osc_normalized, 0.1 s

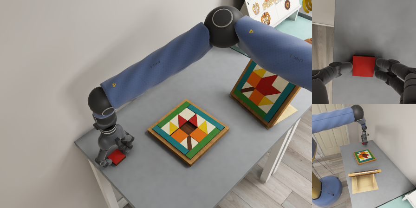R 833 171 13, 0 0 -100, 8 -100 0, 54, tips 0 -39 163, 15 38 164, -15 38 164. Base. Camera 203 460 1045, 52 -43 -74, -68 -73 -6

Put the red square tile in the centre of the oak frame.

[0.000, 0.000, 0.000, 0.016, -0.002, 0.000, 0.29, 0.000, 0.000, 0.000, 0.000, 0.000, 0.000, 0.000, 0.000, 0.000, 0.000, 0.000, 0.000]
